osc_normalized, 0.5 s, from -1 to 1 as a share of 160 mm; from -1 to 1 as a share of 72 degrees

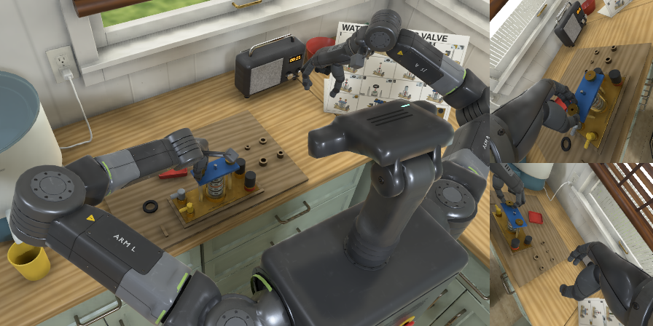R 458 -292 302, 0 -1 -100, 85 52 0, 52, tips 15 13 124, 24 80 125, 6 81 125, -10 40 66, -22 39 60. L 466 56 152, 0 0 -100, -83 56 -1, 20, tips 15 -29 124, 24 -63 125, 6 -65 125, -9 -40 62, -21 -39 56. Base. Camera -178 337 994, 55 -36 -75, -50 -87 5

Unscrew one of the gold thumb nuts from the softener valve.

[0.000, -0.003, -0.001, 0.000, 0.000, 0.000, -0.09, 0.000, 0.000, 0.000, 0.000, 0.000, 0.000, 0.000, 0.000, 0.000, 0.000, 0.000, 0.000, 0.000, 0.000, 0.000, 0.005, -0.003, 0.008, -0.004, 0.001, 0.746, 0.90, 0.003, -0.034, -0.014, -0.003, 0.017, -0.006, -0.004, 0.015, -0.007, 0.000, -0.006, -0.025, -0.004, -0.003, -0.016, 0.000, 0.000, 0.000]
